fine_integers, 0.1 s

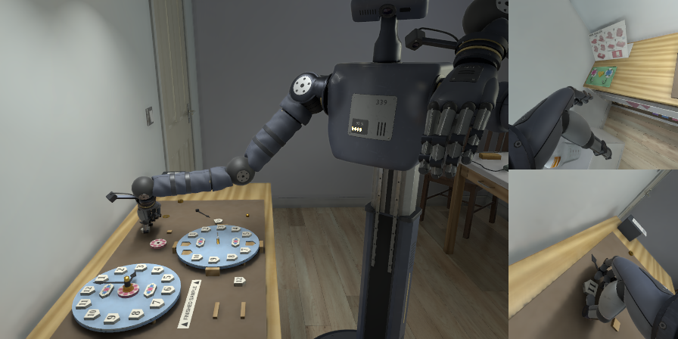R 434 -660 21, 0 0 -100, -57 -82 0, 19, tips 17 23 107, 17 71 108, 7 44 74, -10 41 66, -21 39 60. L 476 268 456, 0 0 -100, -100 0 0, 96, tips 15 12 123, 21 -106 124, 4 -106 125, -12 -107 122, -28 -104 102. Base. Camera 1042 403 607, -71 -64 -30, -66 75 -2
43431,-65999,2061,29987,-9333,-14,1901,1717,2344,10683,1672,7113,10764,660,4377,7377,-981,4057,6568,-2103,3916,5978,47552,26816,45583,22209,-22215,4,9600,1508,1202,12308,2108,-10566,12423,401,-10620,12530,-1250,-10691,12154,-2810,-10437,10221,0,0,0

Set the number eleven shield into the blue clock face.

43480,-66044,1443,29990,-9329,2,1264,1717,2739,10584,1671,6670,10764,661,4378,7387,-985,4059,6580,-2160,3917,5947,47549,26809,45582,22211,-22214,3,9600,1508,1202,12308,2108,-10566,12423,401,-10620,12530,-1250,-10691,12154,-2810,-10437,10222,-1,-3,-3
